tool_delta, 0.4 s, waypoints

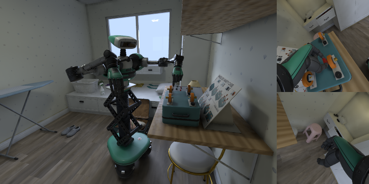R -113 219 709, 1 100 0, 34 0 -94, 42, tips 15 18 125, 21 75 125, 4 76 125, -12 76 122, -28 78 109. L 265 268 1006, -11 99 2, 21 1 98, 6, tips 17 -31 124, 16 -60 126, 6 -44 63, -10 -43 56, -22 -42 51. Base. Camera 1336, -1 30 95, 100 4 0

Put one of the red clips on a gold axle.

R500500500500500500501t500500499i500500500m500500500r500500500l500500500 L500501510500500500494t501483494i503517494m500500500r500500500l500500500 B500500500
